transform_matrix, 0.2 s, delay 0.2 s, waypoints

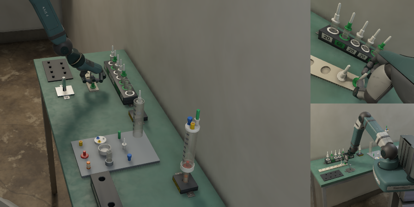R 328 -516 28, 17 4 -98, 21 -98 0, 7, tips 18 31 107, 18 63 108, 7 43 74. Base. Camera -1209 -820 980, 83 2 -56, 6 -100 6
matrix: 0.963 0.207 0.172 0.328 0.204 -0.978 0.037 -0.516 0.176 -0.001 -0.984 0.028; gripper: 0.007; thumb: 0.018 0.031 0.107; index: 0.018 0.063 0.108; middle: 0.007 0.043 0.074
base: 0.000 0.000 0.000

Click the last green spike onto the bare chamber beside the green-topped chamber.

matrix: 0.964 0.205 0.170 0.328 0.202 -0.979 0.035 -0.516 0.173 0.001 -0.985 0.028; gripper: 0.002; thumb: 0.018 0.036 0.107; index: 0.019 0.058 0.108
base: 0.001 0.000 0.000
